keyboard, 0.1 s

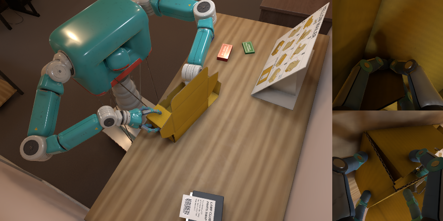R -154 870 522, 78 58 24, 56 -81 16, 81, tips 0 -47 123, 49 0 123, 0 47 123, -51 0 123. L 40 923 620, 8 99 -7, -89 4 -45, 4, tips 0 8 123, 6 0 121, 0 -10 122, -7 0 123. Base. Camera 939, -10 83 54, 99 12 0

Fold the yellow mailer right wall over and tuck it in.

R> f1 w3 k2 e2 j4 x7 thumb 0 2 0 index -3 0 0 middle 0 -3 0 ring 4 0 0 L> x4
